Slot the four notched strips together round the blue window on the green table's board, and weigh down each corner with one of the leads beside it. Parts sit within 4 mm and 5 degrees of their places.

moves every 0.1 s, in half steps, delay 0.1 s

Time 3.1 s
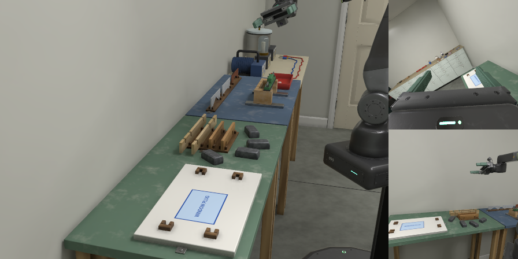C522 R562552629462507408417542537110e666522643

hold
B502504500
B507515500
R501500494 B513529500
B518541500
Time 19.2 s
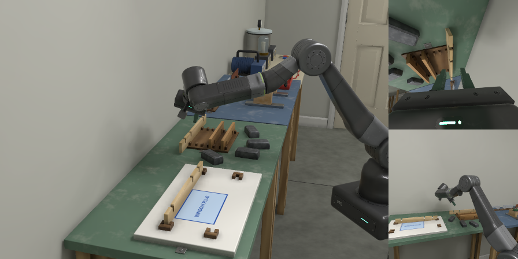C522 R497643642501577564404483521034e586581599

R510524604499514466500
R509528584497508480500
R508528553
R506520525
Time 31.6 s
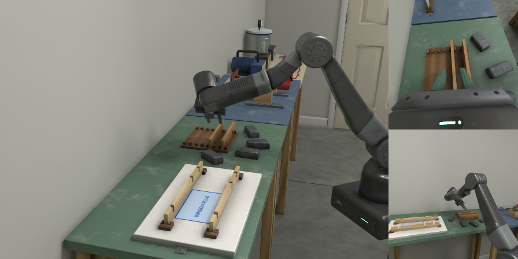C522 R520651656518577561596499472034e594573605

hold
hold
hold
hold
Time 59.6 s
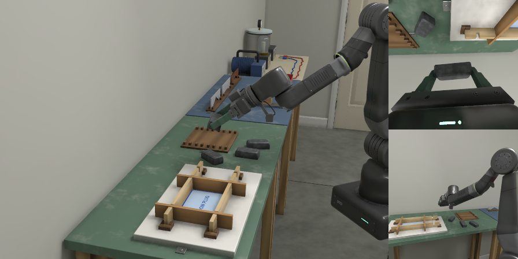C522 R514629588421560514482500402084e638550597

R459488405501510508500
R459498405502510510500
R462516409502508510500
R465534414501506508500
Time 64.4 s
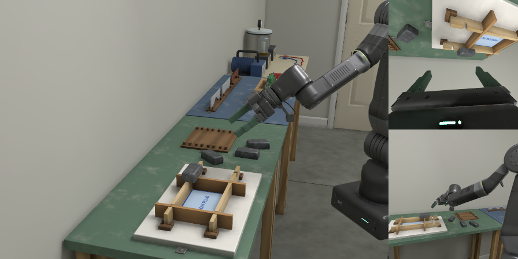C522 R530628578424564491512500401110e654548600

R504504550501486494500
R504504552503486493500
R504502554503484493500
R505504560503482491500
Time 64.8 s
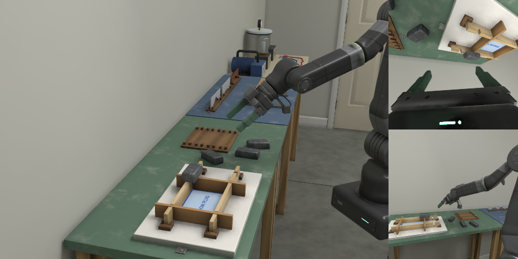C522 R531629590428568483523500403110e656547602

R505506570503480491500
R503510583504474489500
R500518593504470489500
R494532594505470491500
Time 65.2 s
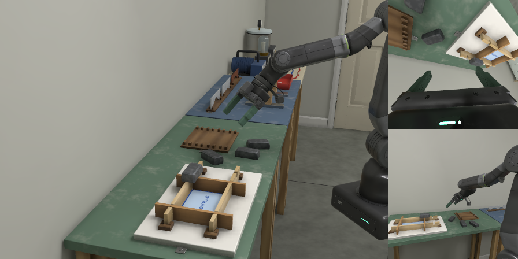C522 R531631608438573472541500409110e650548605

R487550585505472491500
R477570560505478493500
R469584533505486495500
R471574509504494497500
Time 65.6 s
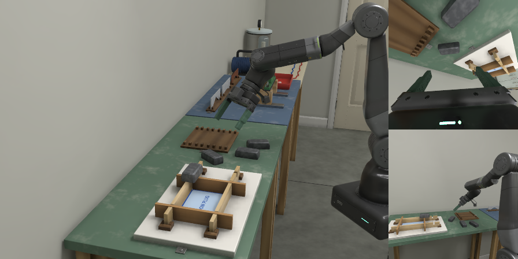C522 R526646622447577464556500417110e632552612

R479556493
R489532492
R495514495
R500504498
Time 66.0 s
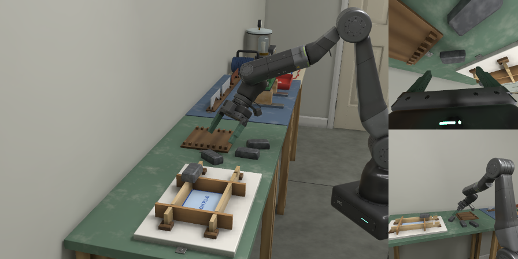C522 R523655621448577464556500417110e625555613

hold
hold
hold
hold
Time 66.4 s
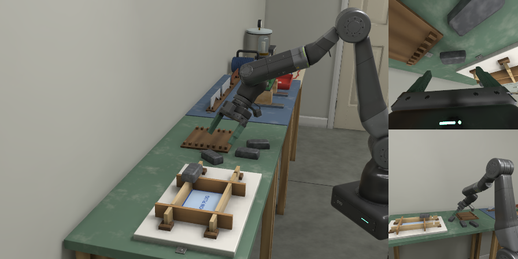C522 R523655621447577465556500417110e624555613

R502498498
R501498496
hold
hold
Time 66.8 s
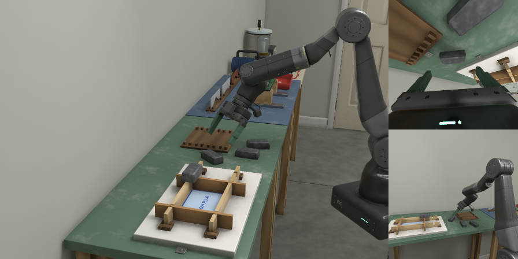C522 R522655621447577465556500417110e625555613

hold
R493522491
R481546485500498500500
R475556482
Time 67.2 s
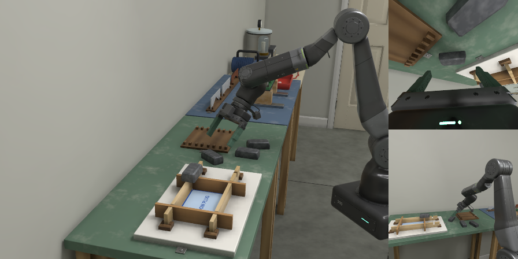C522 R520660619448577464556500417110e620557613

R477554481
R483542484
R488528490500500502460
R495516493500500502460
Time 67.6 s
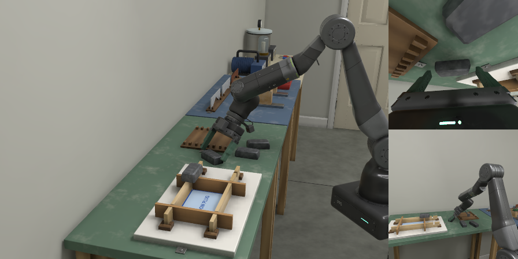C522 R516670616448577464557500418110e612561614

R497506496500500500460
hold
hold
R504500499500500500460
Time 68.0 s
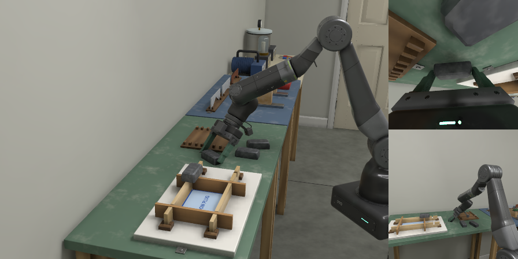C522 R515671616448577464557500418084e611562614

R504500499500500500490
R504500499500500500490
R504500499500500500490
hold
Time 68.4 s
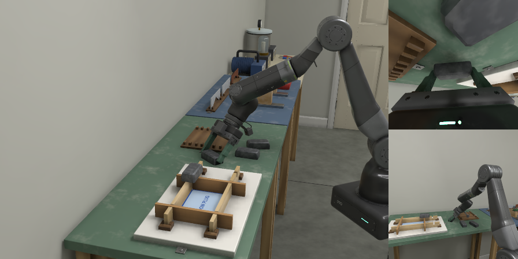C522 R515671616448577464557500418084e611562614

hold
R503472495
R504444487500502500500
R506420461500510502500
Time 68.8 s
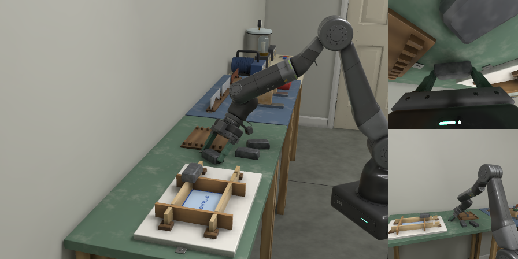C522 R515666615448578464556499417084e614560612

R514416435500518502500
R514428423500526502500
R515446425500532502500
R513462429498532502500
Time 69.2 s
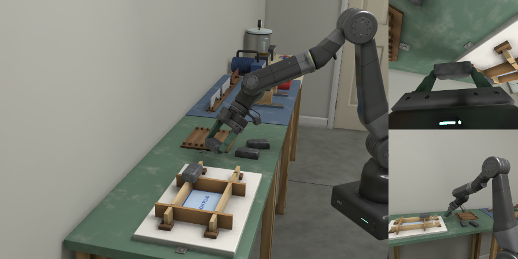C522 R518653599442578476539501408084e628553602

R512468435498528502500
R511472442498526502500
R512474444498524502500
R511476442498524500500
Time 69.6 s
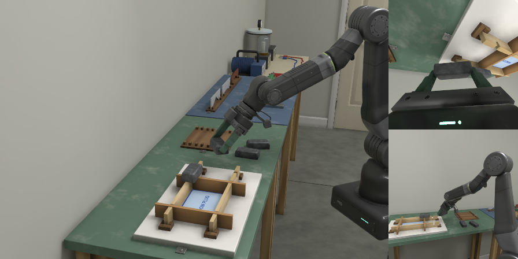C522 R520648586438578488520501402084e634552596

R511476440498526500500
R514476435498530502500
R517476427500532502500
R516480419500534502500
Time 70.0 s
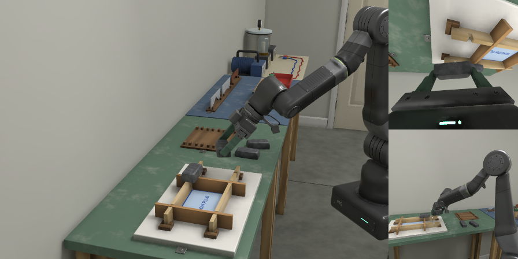C522 R522644571437578502497501400084e635552591

R517486412498534502500
R519502410498530502500
R517518414498524500500
R513536441498514500500
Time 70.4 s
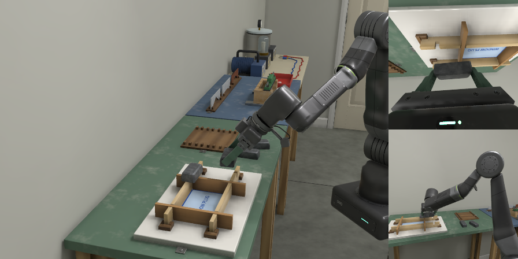C522 R525646551439578516474500403084e631555579

R508542474
R503530495
R502512502
hold
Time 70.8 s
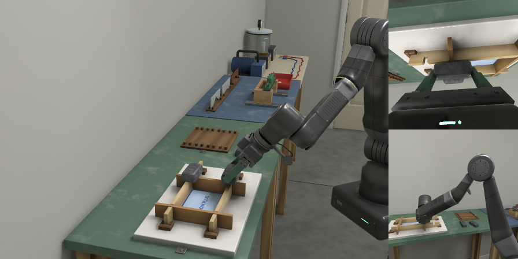C522 R526653547439578517473500404084e628558575

R504494501
hold
R502494502
hold
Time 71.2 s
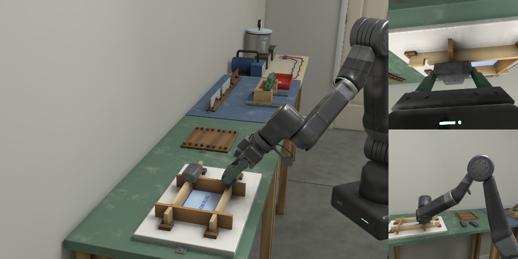C522 R526654547439578517473500404084e628558575

hold
R503492504
hold
hold
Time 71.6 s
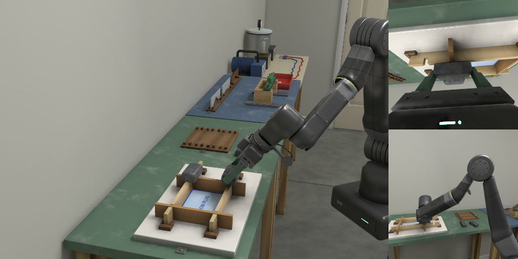C522 R526653548439578517473500404084e628558576

hold
R502500502502502502500
R502508502
R502510500500500502500
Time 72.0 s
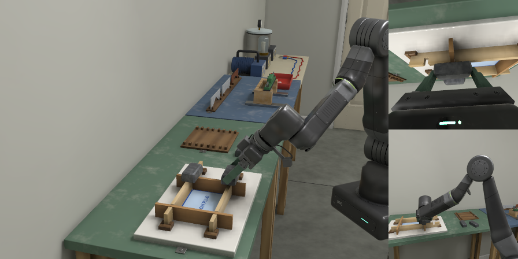C522 R526655548439577518472501404084e627558575

R500510502500500502518
R502506502500500500500
hold
hold
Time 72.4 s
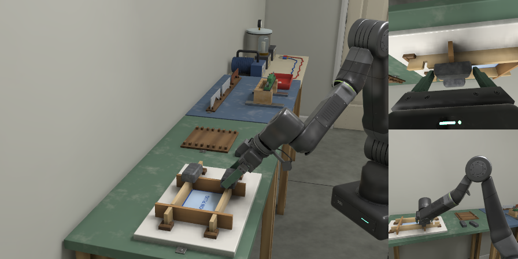C522 R526656548439577518472500404102e626559574

hold
hold
hold
R514474502
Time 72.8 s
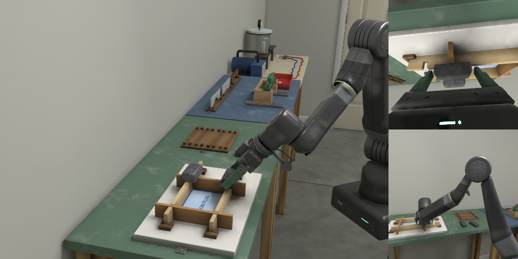C522 R526657548439577518472500404102e626559574

R529452504500500500470
R543446530
R550456561500498500500
R549470582500494500500
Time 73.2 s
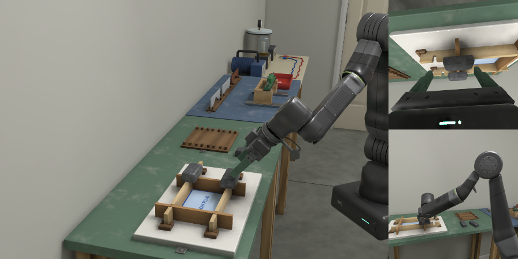C522 R534647554439577518473500404100e637553583

R547484592500492500500
R543492595500492500500
R541496595500490500500
R539500595500490500500
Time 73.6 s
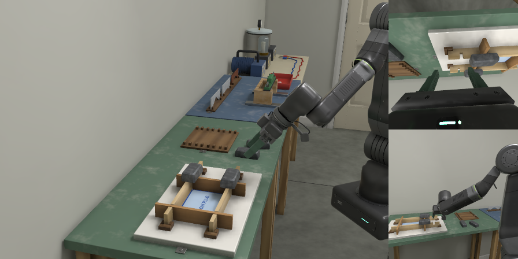C522 R544645575438577513480500402072e650548596

R537502597500490500500
R537502597500490500500
R537502596502490500500
R537502596502492500500
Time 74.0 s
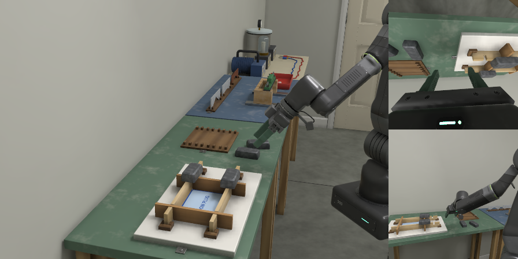C522 R552645596437577507488500401072e662547604

R537502594500492498500
R534502588500490498500
R531502580502492500500
R528502575502494500500
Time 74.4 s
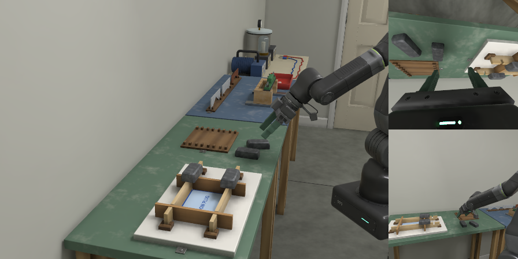C522 R560646616436577503495500400072e672547605

R525504571502494498500
R525506573502492498500
R524506577500492500500
R525512583500494500500
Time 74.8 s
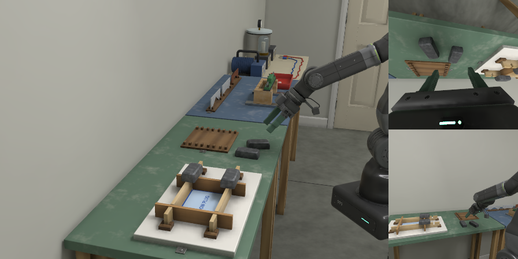C522 R566647633436577499501499400072e673547603

R523520585502496498500
R512528565
R498532541
R495524517
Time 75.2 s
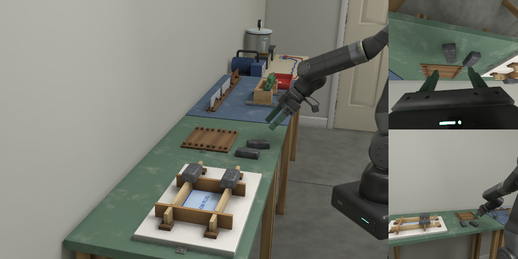C522 R569653647437577498502500400072e663547605

R494514503
hold
hold
hold
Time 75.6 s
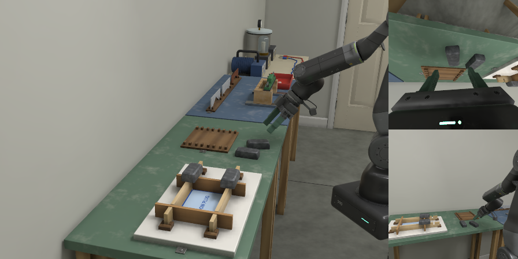C522 R568655648437578499502500400072e661547606

hold
hold
R499500496
hold
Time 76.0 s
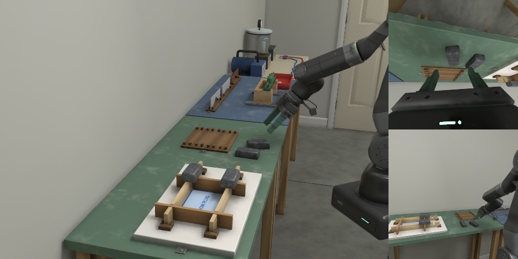C522 R568655647437578499502500400072e661547606

hold
hold
R488526498
R475552498500498502500
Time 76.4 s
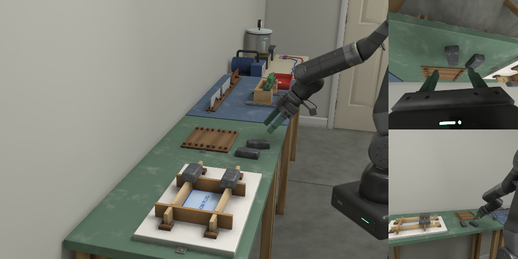C522 R567657647437578499502500400072e659547607

R467560499
R470554501500500500500
R477542497
R486530498500500500460
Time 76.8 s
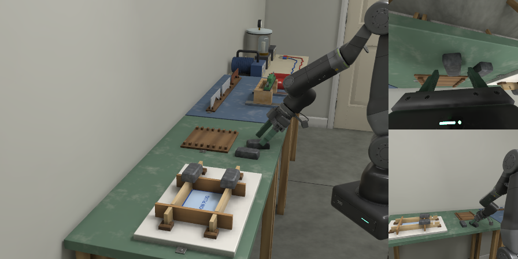C522 R560669647437577498503500400072e644549614

R492516499500500500460
R496508499500500500460
R500502498
R502500500500500500460
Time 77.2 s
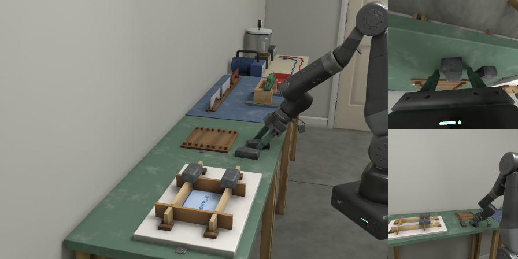C522 R559672647437577498503500400046e641550615

R502498500500500500460
R502498500500500500490
R502498500500500500490
R502498500500500500490
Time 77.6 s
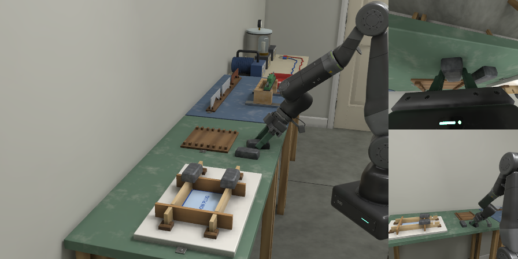C522 R559672647437577498503500400042e641550615

hold
hold
hold
R500472498
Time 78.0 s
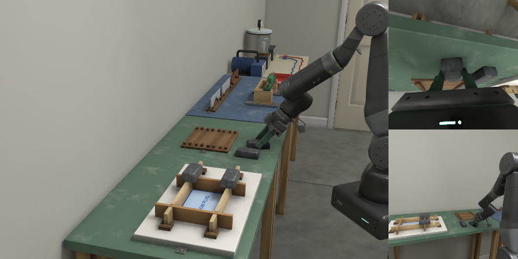C522 R559672647437577498503500400042e641550615

R499442492
R491416471500498502500
R488404447500494502500
R481416426500486502500
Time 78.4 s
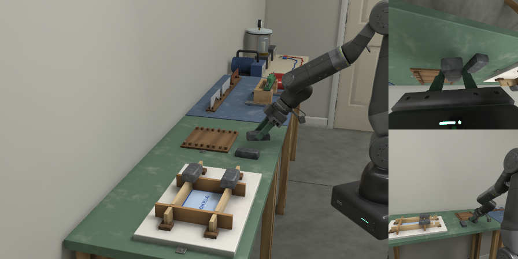C522 R557657641438578496505500400042e654548608

R472438413501482504500
R469460402500476502500
R470470395498472502500
R470478395498470502500
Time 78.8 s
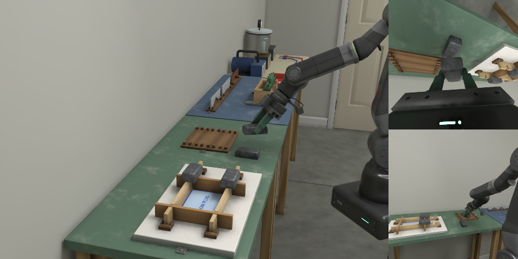C522 R550647620439578486523500403042e659547605

R469484393500470502500
R467486394500470502500
R469486393498470500500
R469486393498470500500
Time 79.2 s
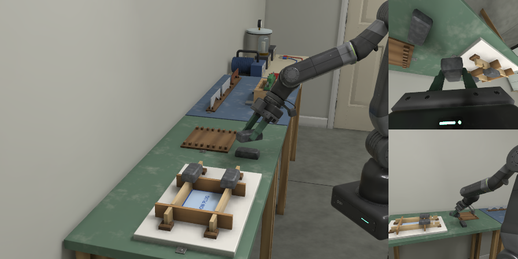C522 R543645597444578472544500410042e653547604

R469486393498468502500
R472486395498468502500
R472484395500470502500
R472484395500470502500
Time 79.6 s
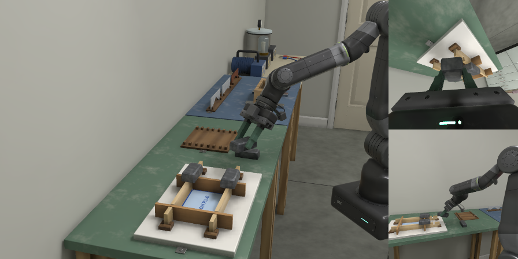C522 R536643573452578460564500423042e644549600

R472486395498470502500
R470486395498470500500
R470486397498470500500
R472486397498470502500
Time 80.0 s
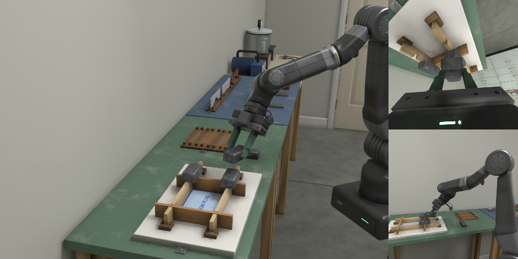C522 R529642550463578450580500439042e633552593

R472484397498470502500
R472486397498470502500
R472490397498470502500
R470496397498472500500
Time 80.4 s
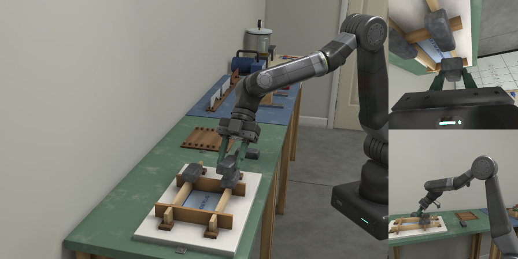C522 R522640527474578443591500459042e621558584

R470502399496478501500
R471520405496484503500
R475536417498490502500
R484544446498494500500
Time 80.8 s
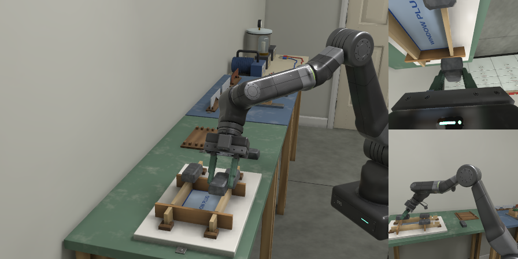C522 R516646506482578440596500471042e609568572

R492544475
R495528497
R498512502
hold
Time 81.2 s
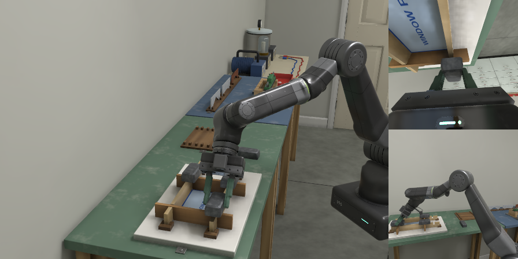C522 R514654502483578440596500472042e605572569

hold
hold
hold
hold
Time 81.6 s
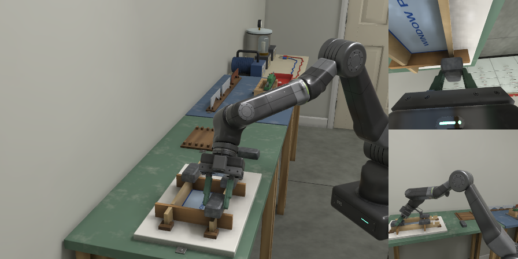C522 R514654502483578440596500472042e605572569

R503492506
hold
hold
R503492504
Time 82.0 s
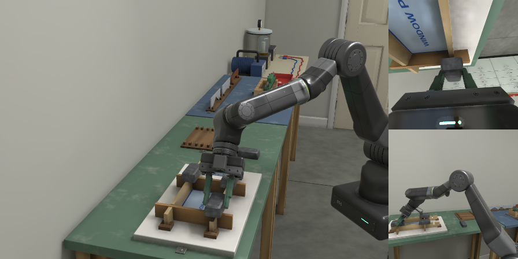C522 R514654502483578440596500472042e605571569

hold
hold
R502500502498500500500
R502506502
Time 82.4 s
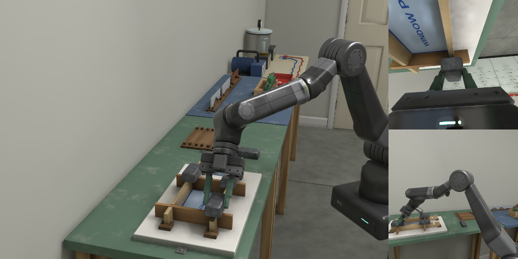C522 R515655502483578439596500472042e605572569

R502508502
R500510502498500502518
hold
R502500502500500500500
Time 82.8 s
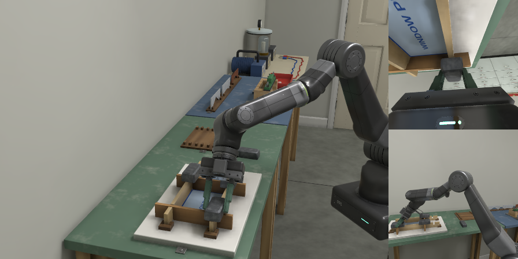C522 R514657502482577439596500472042e605572569

R502500502
hold
hold
hold
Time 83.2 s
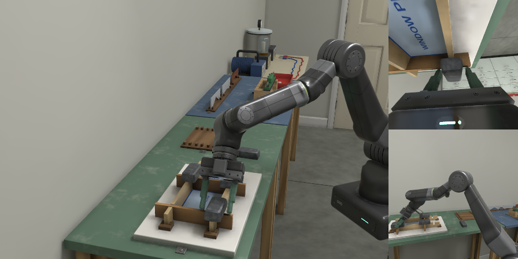C522 R514657502482577439596500472060e604572569

hold
R506474515
R511450535500500500540
R518446562500500500540
